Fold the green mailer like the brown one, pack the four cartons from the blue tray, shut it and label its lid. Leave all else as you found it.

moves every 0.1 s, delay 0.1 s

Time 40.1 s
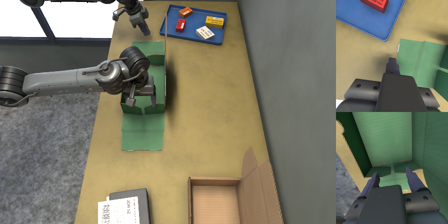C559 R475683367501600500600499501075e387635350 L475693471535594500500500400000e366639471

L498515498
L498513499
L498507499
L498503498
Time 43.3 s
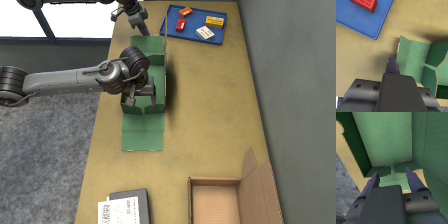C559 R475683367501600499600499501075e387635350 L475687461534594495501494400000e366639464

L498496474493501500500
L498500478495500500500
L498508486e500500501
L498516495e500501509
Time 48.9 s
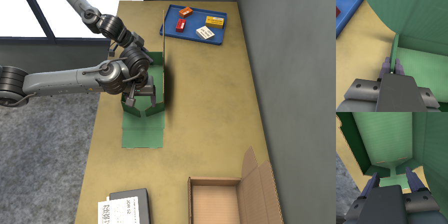C559 R474683367500600499600500501075e387635350 L480693430562579500500500400014e381634490

L497500491500500500493
L497501491500501500493
L497501491500501500493
hold
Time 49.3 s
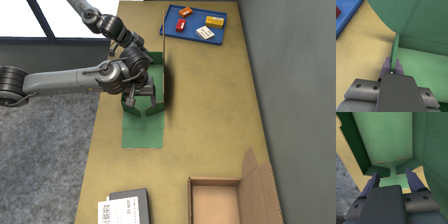C559 R474683367500600499600500501075e387635350 L480693430562579500500500400013e381634490

R496510500 L497501491500501500507
R498505501500500500500 L496505491
R499500501 L495509491
R499500500 L493512493500500500500
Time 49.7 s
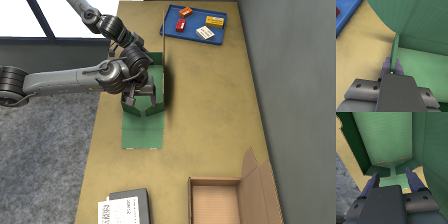C559 R474683367500600499600500501076e388635350 L480693429562578500500500400014e381634490

L492515497501500501507
L490519498504500501500
L489520499506501501500
L488520500509500499500
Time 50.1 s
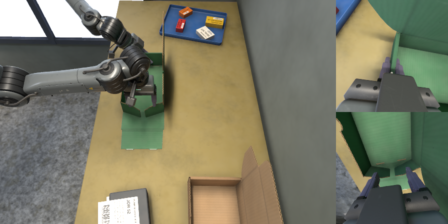C559 R475683367501600499600499501076e388635350 L479694429561579502500502400014e382634489

L488520501510500498500
L488520500507500498507
L488519499505500499507
hold
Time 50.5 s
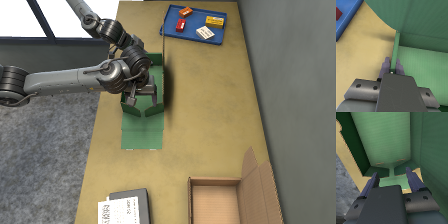C559 R475683367501600499600499501076e388635350 L479695429561579507500509400016e385633489

hold
hold
L488518499
hold
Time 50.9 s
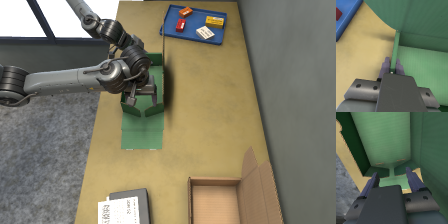C559 R475683367501600499600499501076e388635350 L479695430561579507499509400016e385633488

R494502498
R492502498
hold
hold
hold
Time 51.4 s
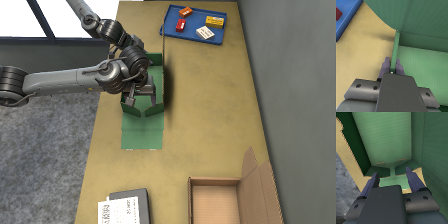C559 R474683367501600499600499501076e387635350 L479695430561579507499509400016e385633488

L487519500503500499509
L487520500
hold
R495502499 L488518499502500498500
L492511496496500497500
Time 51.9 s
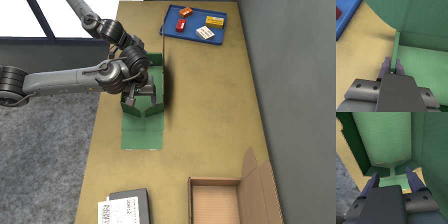C559 R475683367501600499600499501076e387635350 L479695430560580507499509400017e385634488

L496503493491500497500
L498502494493500496500
hold
L499504499499500498500
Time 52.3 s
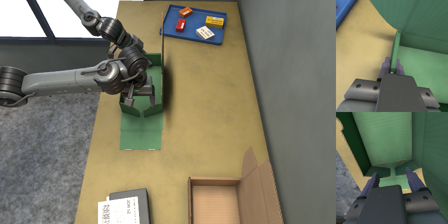C559 R473683367500600499600500501076e387636350 L478695428560580500500500400016e381635488

L499504499
R499501499
hold
hold
R499500500 L499500499500500500500
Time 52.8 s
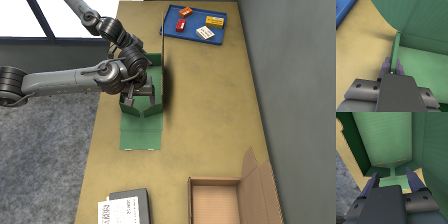C559 R473683367500600499600500501076e387635350 L479695428561579500500500400015e381634488

L499500499500500500497
L500501499500500499496
hold
hold
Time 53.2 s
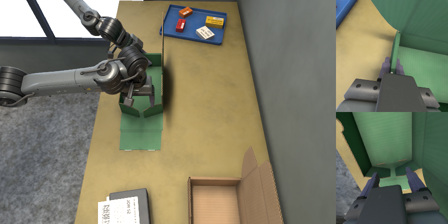C559 R473683367500600499600500501076e387635350 L478695428561580500500500400015e381634488

hold
hold
R503501499 L501503499500500499500
R505501499 L502505499
L502505499500500499496
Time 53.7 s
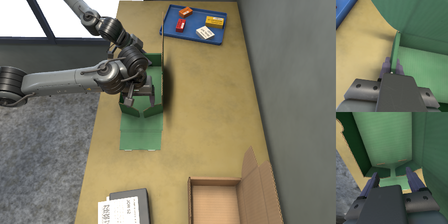C559 R474683367500600499600500501076e387635350 L478695428561579500500500400014e381634488

L501505499500500499509
hold
hold
hold
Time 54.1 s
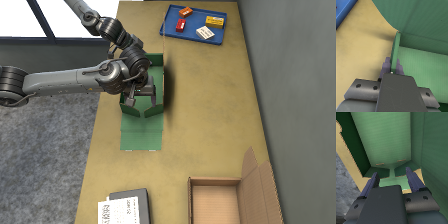C559 R475683367501600499600499501076e388635350 L479695428561579500500500400014e381634488

hold
hold
R499494498 L500505500500500499490
R499489495501500501500
R499492487
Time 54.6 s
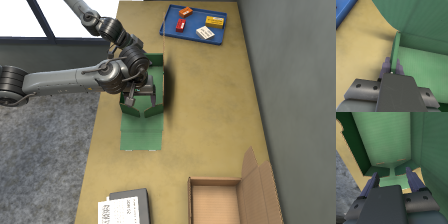C559 R474681366501600499600499501076e388635350 L479695428561579500500499400014e381635488

R498498479
R498505478
R499511482
R499515493
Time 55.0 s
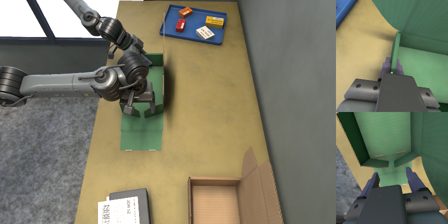C559 R474682357500600500600500501076e387636350 L479695428561579500500500400013e381634488

R498515503
R498511512
R499505517
R500501519
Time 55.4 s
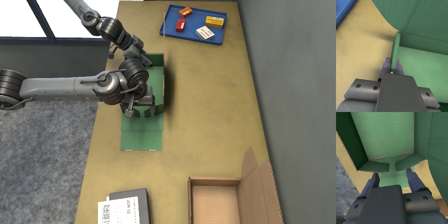C559 R473687360500600500600500501076e386636348 L479695428561579500500499400013e381635488

R499500517 L500505499
R499501511
hold
hold
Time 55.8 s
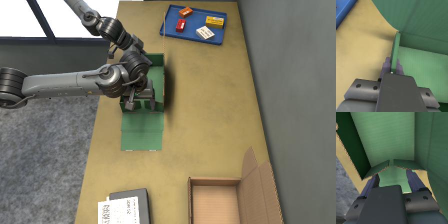C559 R473687366500600500600500501076e387636349 L479695428561579500500500400013e381635488

hold
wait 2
R501499500
R503499500
hold
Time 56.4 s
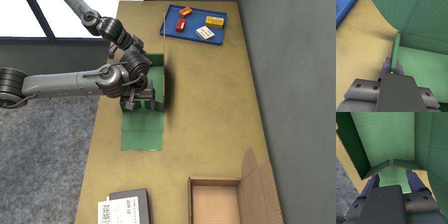C559 R474687366500600500600500501076e387635349 L479695428561579500500500400013e381635488

hold
hold
hold
R499499496500500500460 L498507500
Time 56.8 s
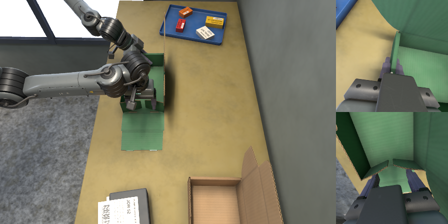C559 R474687366500600500600500501076e388635349 L479695428561579500501500400013e381635488

R498498491500500500460 L497508500
R497499488500500500460
R496499487500501500500 L497509500
R497499486501508499460
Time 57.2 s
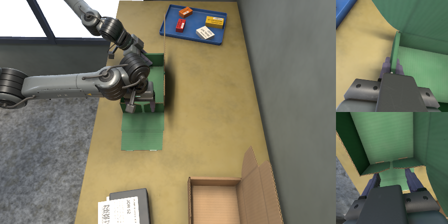C559 R474686363500600500600500501064e387635349 L479695428561580500501499400013e381635488

R497499486503515497460
R496499486503518497460
R496499487503519497464
R498499486503518497500
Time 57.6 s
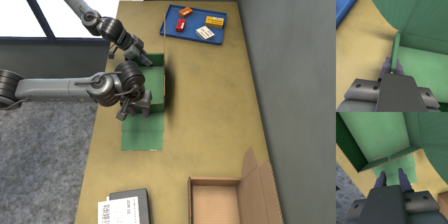C559 R473685357504600504598497479035e383637348 L479695428561580500501499400013e381635488

R497499485503518497500
R497499484503519497500
R497500482503519497500
R497500480503518497500
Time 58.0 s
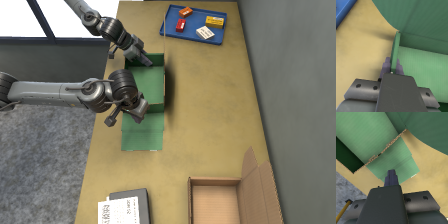C559 R473684350511599507588494452000e378638348 L479695428561580500501499400013e381635488

R497501480503518496500
R498502480503518497500
R499503479503518497500
R500504480503518497500
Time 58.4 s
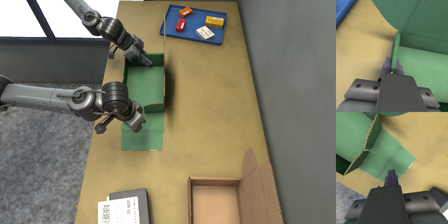C559 R472685342517598508571493430000e374638348 L479695428560580500501499400013e381635488

R499506480503519497500
R500507481503519497500
R501508481503518497500
R502509483503518497500
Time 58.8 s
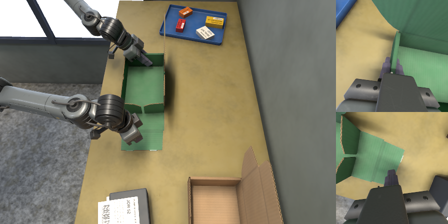C559 R473687333524597507548494412000e372639348 L479695428560580500501499400013e381635488

R502510484503518496500
R502509485503518496500
R501508488503519497500
R500506491503519497500
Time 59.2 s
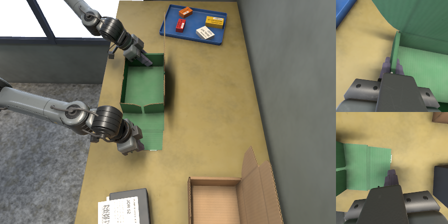C559 R475691326531595504521497402000e370639348 L479695428560580500500499400013e381635488

R500504493503517497500
R499502496502510498500
hold
hold
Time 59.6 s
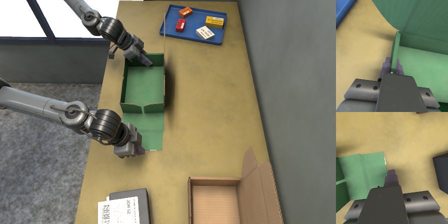C559 R475693324535594501501500400000e369639349 L479695428560580500500499400013e381635488

hold
hold
Re499501492
Re497501484
Re497501481
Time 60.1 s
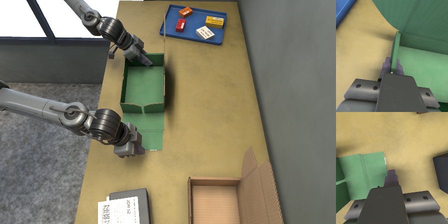C559 R475692324535594501501500400000e368639347 L479695428560580500501499400013e381635488

Re499501482
Re500500481
Re501499480
Re502499479
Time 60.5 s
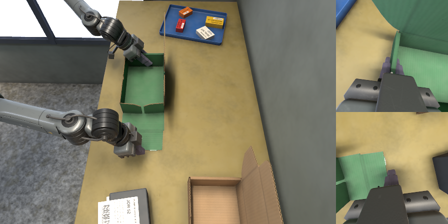C559 R475692324535594500501500400000e367639339 L479695428560580500501499400013e381635488

R498505500
R497511501500501501500e499499488
R496515502
R497515501
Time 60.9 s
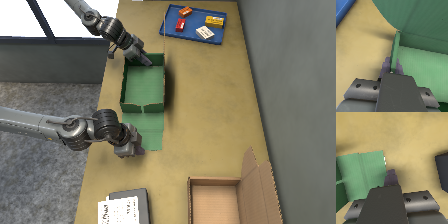C559 R475695325534594500501500400000e367639331 L479695428560580500500499400013e381635488

R497512502
hold
R498501503
R498500507
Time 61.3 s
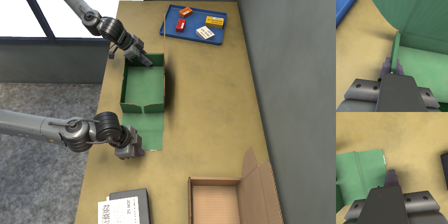C559 R474699325534594500501500400000e367639329 L479695428560580500500499400013e381635488

R498500507
hold
R499496502
R499489503
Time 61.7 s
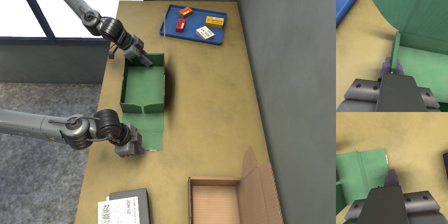C559 R474699327534594500501500400000e367639329 L479695428560580500500499400013e381635488

R499482506
R498479509
R498478515
R498479521
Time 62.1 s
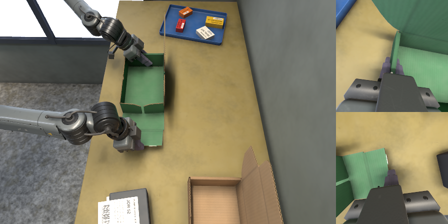C559 R474691329534594499500499400000e367639332 L479695428560580500501500400013e381635488

R499486509
R499496483
R499511473
R498527481500500500500
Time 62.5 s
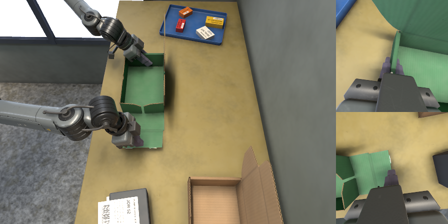C559 R475686327534594500501500400000e367639336 L479695428560580500501499400013e381635488

R498532493
R498526501
R498516505
R498507506
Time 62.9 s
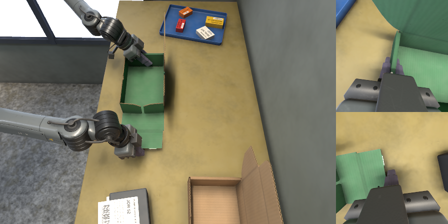C559 R475698325534594500501500400000e367639330 L479695428560580500500499400013e381635488

R498502505
hold
R499496502
R499489503
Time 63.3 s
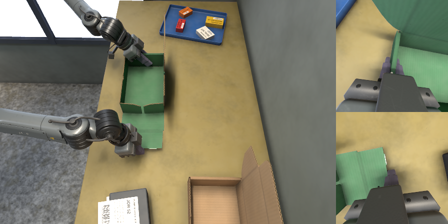C559 R474699327534594500501499400000e367639330 L479695428560580500500499400013e381635488

R499484505
R498481508
R498481515503500500500
R498484522507500500500
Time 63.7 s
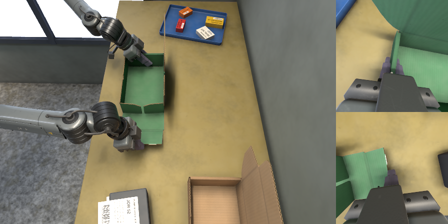C559 R474691329534594500500500400000e366639332 L479695428560580500501500400013e381635488

R498488526509499500500
R498492528509499500500
R498496529508500501500
R498498527507500501500
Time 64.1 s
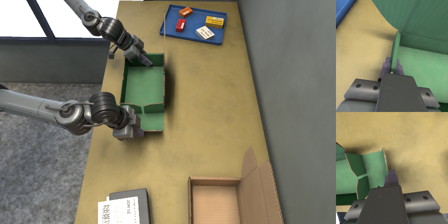C559 R474685340534593511501512401000e368639346 L479695428560580500501500400013e381635488

R498504520
R498511510
R498518501501500500500
R498522497
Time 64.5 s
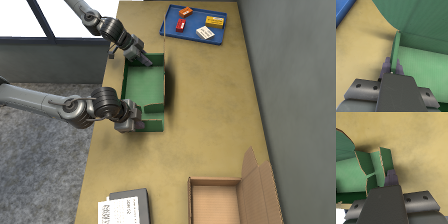C559 R474687346534593516500516401000e368639350 L479695428560580500501499400013e381635488

R497512499
R497494505
R498481512
R499476517
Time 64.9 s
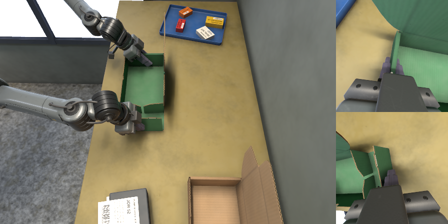C559 R474689347534593516500517401000e368639349 L479695428560580500500500400013e381635488

R499482515
R498492508
R498499502
hold
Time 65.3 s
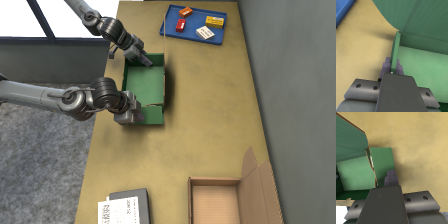C559 R474682351534593516500517401000e368639352 L479695428560580500500499400013e381635488

R499501501500500500540
R498497505500500500540
R498492511500499500540
R498491515500499500540
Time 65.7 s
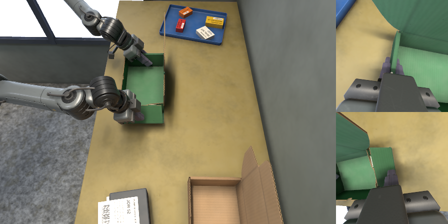C559 R474681352534593516500517401000e367639352 L479695428560580500500499400013e381635488

R498495515501500501540
R498499515501500501540
R499501516500500500527
R499501518
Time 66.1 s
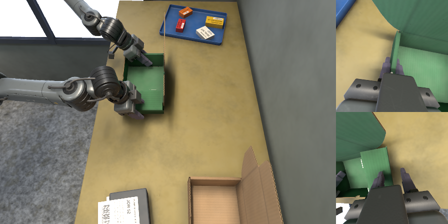C559 R474679359534593516501517401055e367639353 L479695428560580500500499400013e381635488

R498502522
R499505521501500500500
R499509514
R501511512501500499500
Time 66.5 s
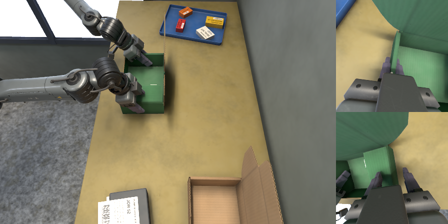C559 R474680367534593517501518402060e367639349 L479695428560580500501499400013e381635488

R503513512500500497500
R504514511497501494500
R504514509494502491500
R504514506493502489500
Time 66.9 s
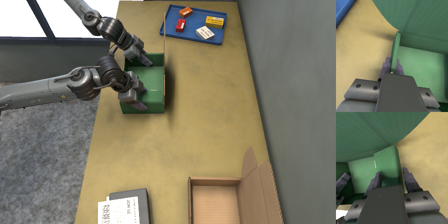C559 R476685373540591514501515401060e368639341 L479695428560580500501500400013e381635488

R504514503493501487500
R503514500492500487500
R502514498492500488500
R502510494494500491500
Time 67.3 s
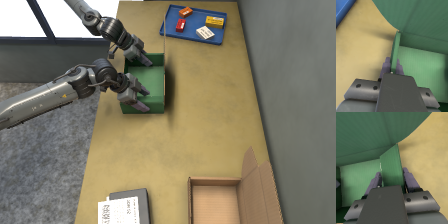C559 R478691374556582503501503400060e373636320 L479695428560580500501499400013e381635488

R500505489
R499502487
R500501485e497497491
R501500485
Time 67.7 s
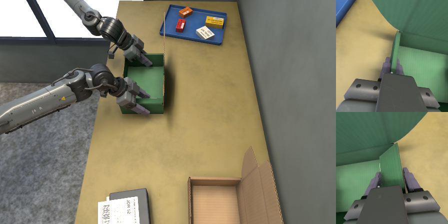C559 R478693372561579501502500400062e375635315 L479695427560580500500499400013e381635487

R501500487
hold
hold
R501500490499501499460 L499504506501500497540
